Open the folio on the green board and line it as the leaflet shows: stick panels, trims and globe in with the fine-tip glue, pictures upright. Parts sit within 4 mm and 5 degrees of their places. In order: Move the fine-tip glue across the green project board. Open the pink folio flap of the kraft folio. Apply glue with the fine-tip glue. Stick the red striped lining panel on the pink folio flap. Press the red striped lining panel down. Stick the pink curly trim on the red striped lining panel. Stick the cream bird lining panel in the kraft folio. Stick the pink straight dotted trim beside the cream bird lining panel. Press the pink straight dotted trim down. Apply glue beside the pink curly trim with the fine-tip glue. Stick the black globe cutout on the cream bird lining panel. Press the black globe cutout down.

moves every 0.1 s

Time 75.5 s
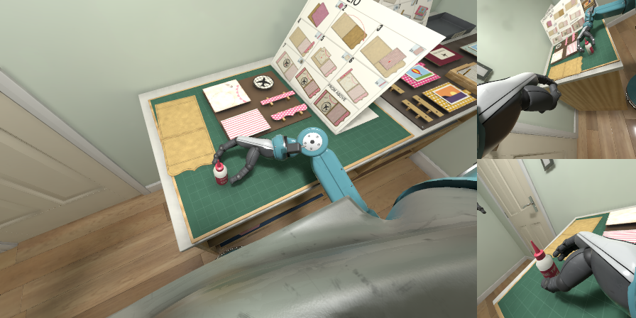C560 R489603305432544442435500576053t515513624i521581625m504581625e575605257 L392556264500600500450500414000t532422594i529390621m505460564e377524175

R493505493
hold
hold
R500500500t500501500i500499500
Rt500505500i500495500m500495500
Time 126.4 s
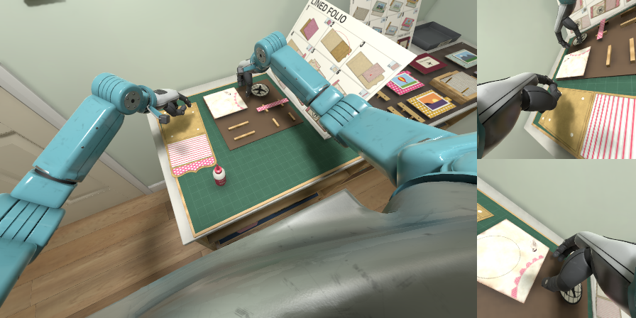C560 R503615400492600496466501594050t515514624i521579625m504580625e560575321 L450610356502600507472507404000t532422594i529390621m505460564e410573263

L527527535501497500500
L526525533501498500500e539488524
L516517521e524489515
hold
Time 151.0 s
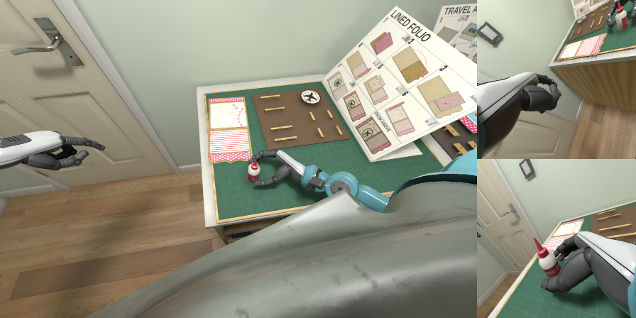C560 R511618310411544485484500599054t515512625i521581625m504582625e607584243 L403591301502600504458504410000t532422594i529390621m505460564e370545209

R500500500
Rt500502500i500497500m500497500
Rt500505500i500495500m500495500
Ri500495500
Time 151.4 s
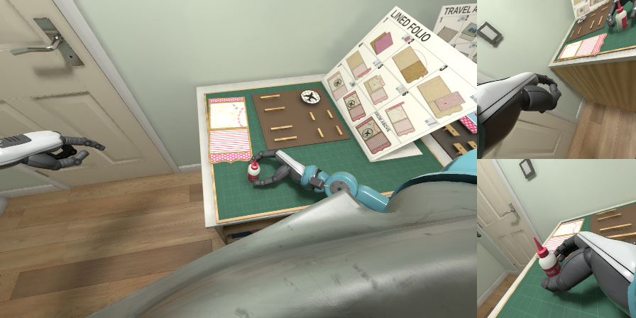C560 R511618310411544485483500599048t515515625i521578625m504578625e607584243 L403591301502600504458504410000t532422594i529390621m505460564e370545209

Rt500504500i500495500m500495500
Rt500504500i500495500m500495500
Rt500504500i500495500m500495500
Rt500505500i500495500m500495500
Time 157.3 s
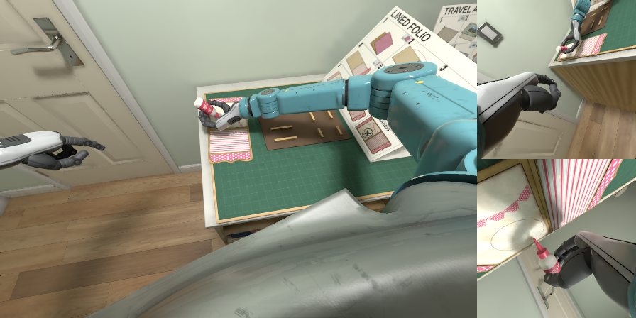C560 R471611366424510565447549431029t515523625i521567626m504567625e577559326 L403591301502600504458504410000t532422594i529390621m505460564e370545209

R498509499500500499500
R500504500
hold
R500497500
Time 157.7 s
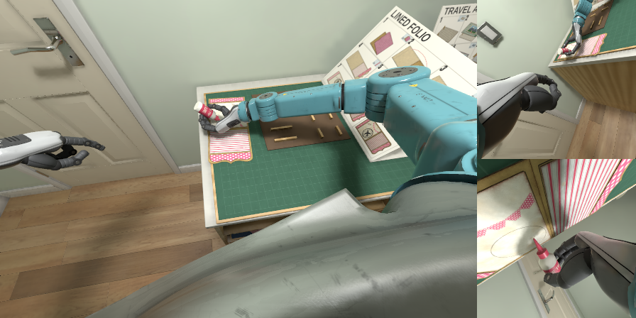C560 R471614366424510565447549431029t515523625i521567626m504567625e576560326 L403591301502600504458504410000t532422594i529390621m505460564e370545209

R501493503
R508494515
R513499526
R511504521
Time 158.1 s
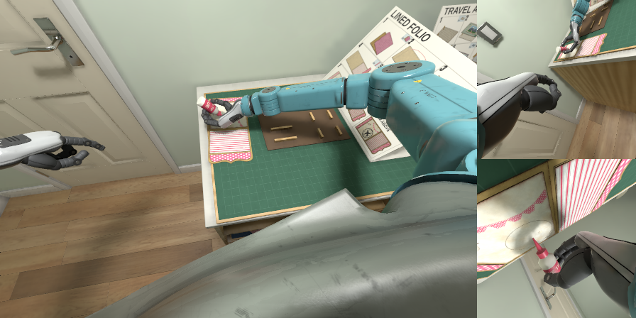C560 R474612372425510565447549431029t515523625i521567626m504567625e577558327 L403591301502600504458504410000t532422594i529390621m505460564e370545209

R504506508
R500505501t502510498
hold
R500497500
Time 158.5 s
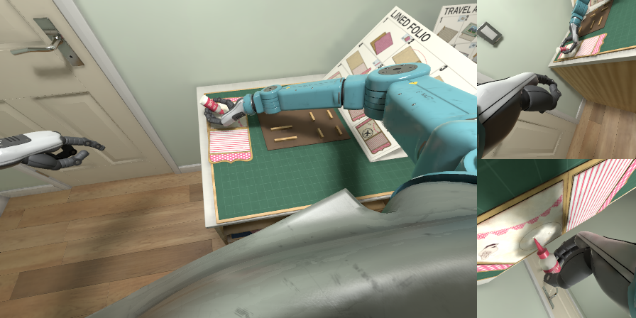C560 R475614374424510565447549431029t515523625i521567626m505567625e576559327 L403591301502600504458504410000t532422594i529390621m505460564e370545209

R497492499
R483494498
R469499497
R475504498
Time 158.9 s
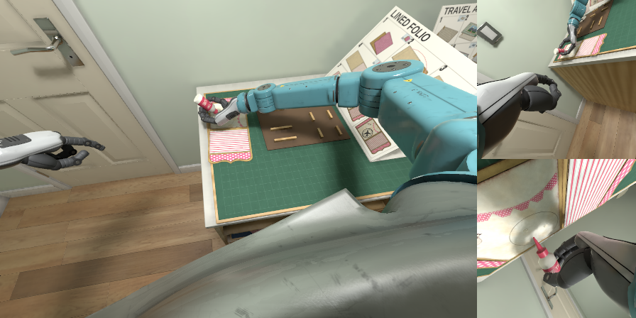C560 R468612373424510565447549431029t516523625i521567626m505567625e571559328 L403591301502600504458504410000t532422594i529390621m505460564e370545209

R491506500
R501505500
hold
R500497500
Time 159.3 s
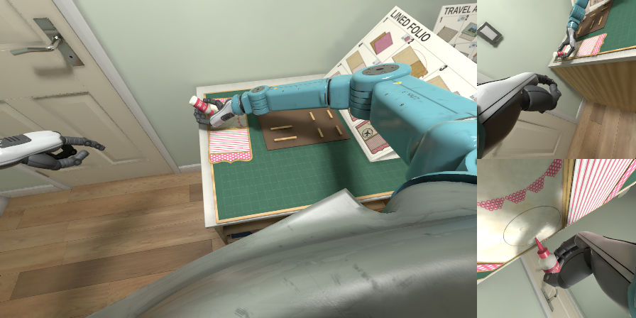C560 R466614373424510565447549431029t515523625i521567626m505567625e569560328 L403591301502600504458504410000t532422594i529390621m505460564e370545209

R500493500
R500493500
hold
hold
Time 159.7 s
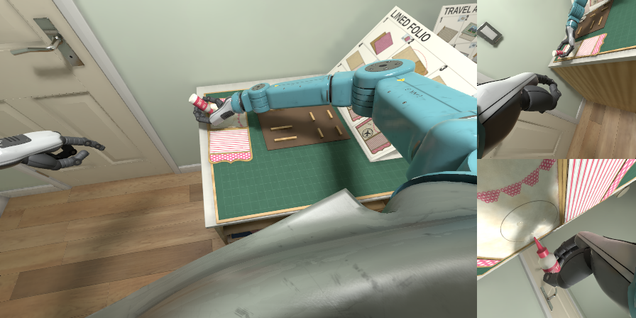C560 R466612373424510565447549431029t516523625i521567626m505567625e569559329 L403591301502600504458504410000t532422594i529390621m505460564e370545209

hold
R504495493491503503500
R508490486482507506500
R509489484477509508500
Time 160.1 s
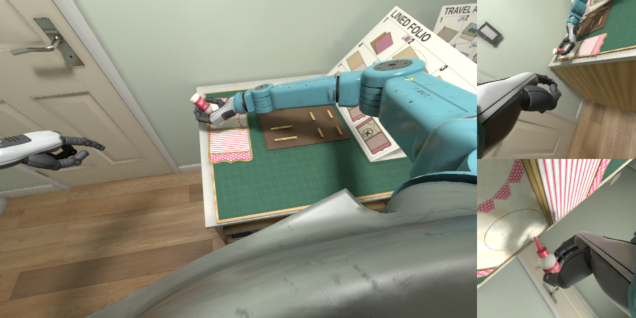C560 R468609369428517567440534427029t516523625i521567626m505567625e573558328 L403591301502600504458504410000t532422594i529390621m505460564e370545209

R508492486475510508500
R507493487474510509500t500510498m500497499
R507493486474510509500
R508494486474510509500
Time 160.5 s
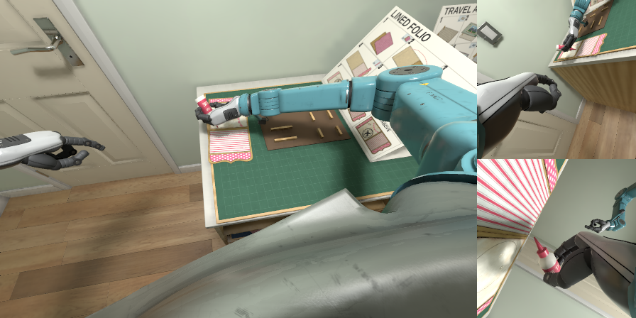C560 R471607363435535568427498432029t516523625i521567626m504567625e580559325 L403591301502600504458504410000t532422594i529390621m505460564e370545209

R509495486474510509500
R509496486473510509500
R509496486473511509500
R510497485474511509500
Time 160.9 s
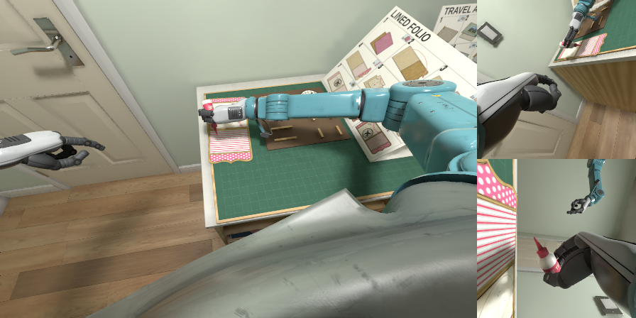C560 R476606357440553560420464452029t516523625i521567626m504567625e586563320 L403591301502600504458504410000t532422594i529390621m505460564e370545209

R510498485474510509500
R511498485474510510500
R510498485474510510500
R511500485474511509500
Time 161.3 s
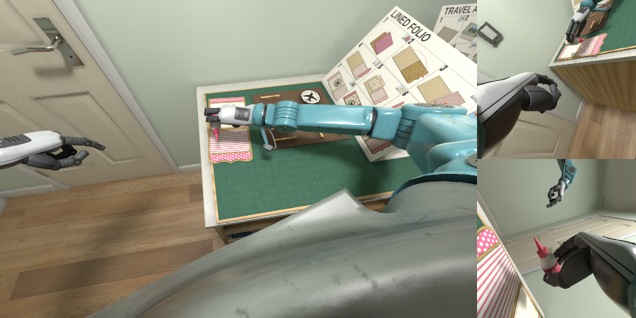C560 R480606350440566546422440483029t516523625i521567626m504567625e593569312 L403591301502600504458504410000t532422594i529390621m505460564e370545209

R511500485474511509500
R511501484474510509500
R511501485474510509500
R511502485474510509500e506525465
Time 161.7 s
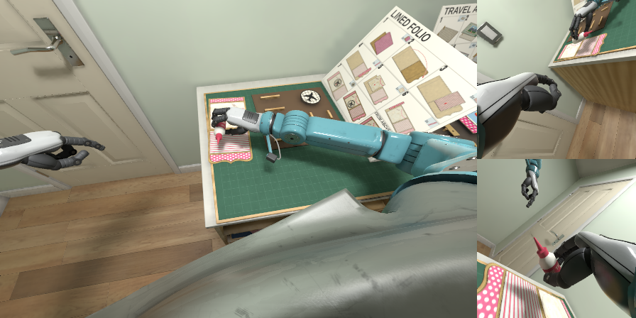C560 R485607343437572528430431520029t516523625i521567626m504567625e598578301 L403591301502600504458504410000t532422594i529390621m505460564e370545209

R511502485474511509500e504526462
R511503485474511509500e502523462
R511504486474511509500e500520463
R511505486474510509500e498518463
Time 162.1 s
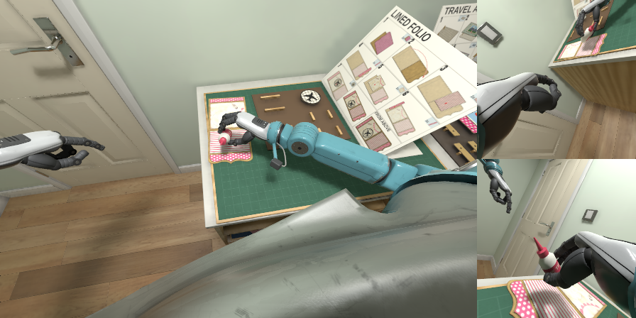C560 R489608336430571510445438556029t515523625i521567626m504567625e599587285 L403591301502600504458504410000t532422594i529390621m505460564e370545209

R510505486474510509500e496516463
R510505487474511509500e495515463
R510506487474511509500e494513464
R510506487474510509500e492511465
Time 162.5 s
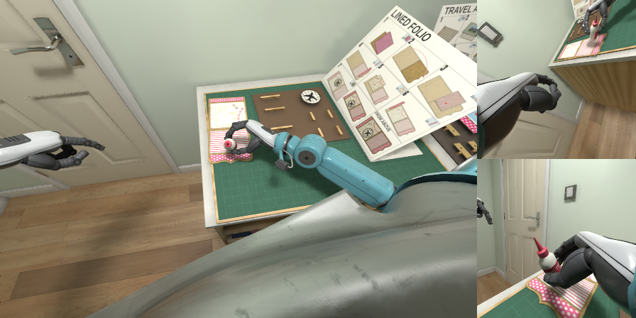C560 R494610329422562495463460584029t515523625i521567626m504567625e598593269 L403591301502600504458504410000t532422594i529390621m505460564e370545209

R509506488474510509500e491509466
R508507488473510509500e490508468
R508508489474510508500e490506471
R508509489480508506500
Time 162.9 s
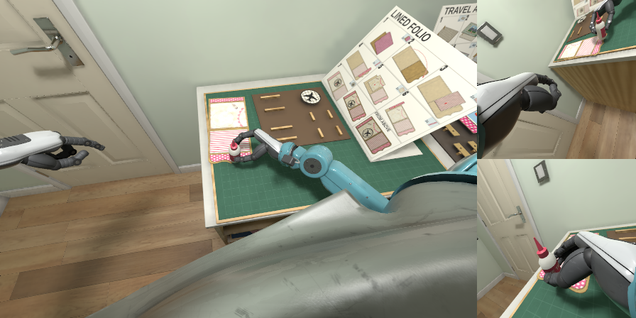C560 R497613324413548486480491598029t515523625i521567626m504567625e594597256 L403591301502600504458504410000t532422594i529390621m505460564e370545209

R508508489486506504500
R505505492493503502500
R502502497498501501500
R500500500
